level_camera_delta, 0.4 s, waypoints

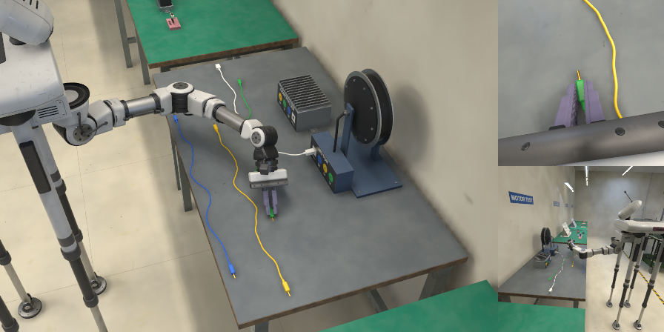R 57 1205 1085, 9 77 -64, -99 0 -15, 11. Base. Camera 1222, -1 69 73, 100 1 0

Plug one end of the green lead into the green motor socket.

R514454509500453500489 B500500500
